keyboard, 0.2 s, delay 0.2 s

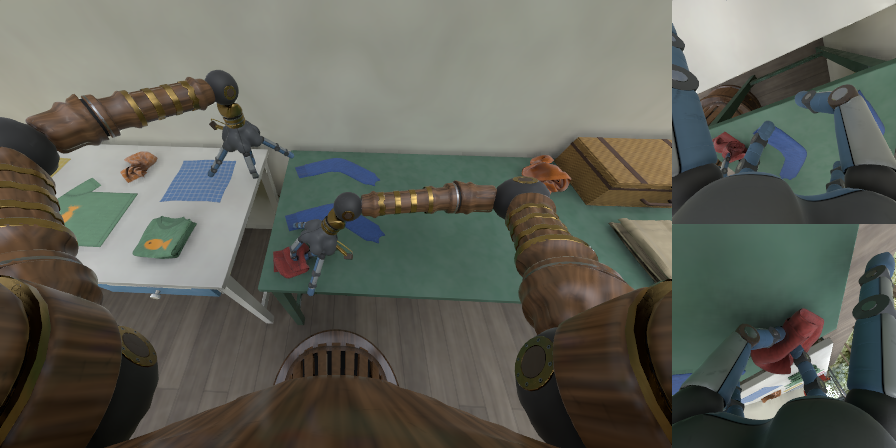R -119 724 341, -54 83 -15, -79 -56 -23, 11, tips 0 -11 178, 130 0 170, 0 20 180, -134 0 167. L -308 582 641, 0 100 0, -34 0 94, 51, tips 0 35 179, 146 0 157, 0 -35 179, -146 0 158. Base. Head 0 56. Camera 1547, 0 83 55, 100 0 0

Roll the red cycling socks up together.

R> a5 r11 s1 i2 l6 x11 ring 5 0 3
